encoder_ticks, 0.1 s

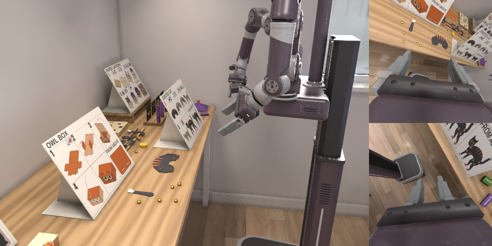R joints 52 45 20 92 32 50 22, 335 -392 993, 11 52 -85, 98 -20 0, 36. L joints 89 19 22 137 73 49 35, 227 371 1104, 72 -21 -66, 10 -91 39, 94. Torso joints 849. Base. Camera 18 1434 1478, 30 -89 -33, -95 -32 0
2638,2560,2280,3096,2415,2612,2304,36,3055,2260,2299,3602,2881,2610,2450,94,849,0,0,2048

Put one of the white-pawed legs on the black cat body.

2617,2601,2263,3047,2340,2624,2292,36,3055,2260,2299,3602,2882,2610,2449,94,849,0,0,2048
